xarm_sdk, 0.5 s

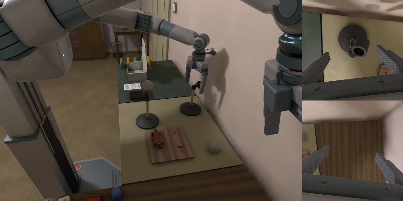R 601 -575 1231, 27 -10 -96, -24 -97 3, 128. L 741 114 955, 0 0 -100, 22 -97 0, 128. Base. Camera 320 -722 1494, 16 80 -58, 98 -20 0
right.set_servo_cartesian([601.2, -575.5, 1231.1, 178.1, -16.6, -13.4])
right.set_gripper_position(850)
left.set_servo_cartesian([741.4, 114.0, 955.4, -179.9, 0.1, 12.9])
left.set_gripper_position(850)
base.move(0.0, 0.0, 0.0)

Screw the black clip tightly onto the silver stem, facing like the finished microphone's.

right.set_servo_cartesian([601.3, -575.4, 1231.0, 178.1, -16.6, -13.4])
left.set_servo_cartesian([741.6, 114.1, 956.0, -179.9, 0.2, 79.3])
base.move(0.0, -0.1, 0.0)
